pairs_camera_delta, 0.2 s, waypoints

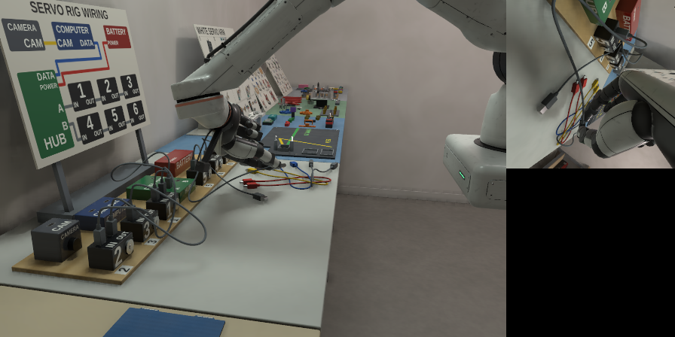R 43 -19 1014, 82 34 46, -49 1 87, 0, tips 28 56 175, 32 88 179, 8 53 98, -14 52 85, -30 52 79. Base. Camera 344, 1 -96 -28

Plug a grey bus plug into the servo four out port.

position x=-11 y=-20 z=+16 rotation rx=-10.9 ry=-11.2 rz=-5.8 grip=+1 thumb thumb_x=+0 thumb_y=+5 thumb_z=-2 index index_x=+0 index_y=-5 index_z=-1 middle middle_x=+0 middle_y=-1 middle_z=+1 ring ring_x=+0 ring_y=-1 ring_z=+1 little little_x=+2 little_y=-1 little_z=+1 | base forward=+0 left=+0 turn_left=+0.0
